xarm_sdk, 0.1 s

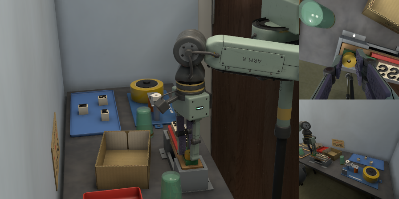R 559 248 98, 0 0 -100, 17 -98 0, 25. Base. Camera 881 1225 649, -21 -90 -38, -97 24 -4
arm.set_servo_cartesian([559.0, 248.2, 98.1, 179.9, 0.0, 10.0])
arm.set_gripper_position(180)
base.move(0.0, 0.0, 0.0)

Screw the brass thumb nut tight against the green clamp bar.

arm.set_servo_cartesian([559.1, 247.9, 98.4, 180.0, 0.0, -18.7])
arm.set_gripper_position(104)
base.move(0.0, -0.1, 0.0)
